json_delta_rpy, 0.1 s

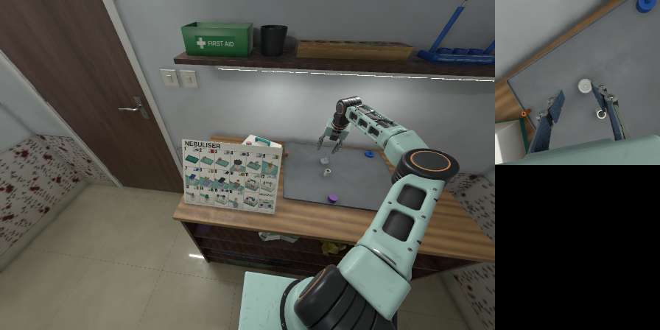R 726 -184 118, 27 -8 -96, -32 -95 -1, 64. Base. Camera 0 145 689, 69 9 -72, 13 -99 0

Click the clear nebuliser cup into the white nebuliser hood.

{"arm": {"position": {"x": 0.1, "y": -4.3, "z": -4.6}, "rotation": {"roll": -0.1, "pitch": 0.1, "yaw": -0.1}}}
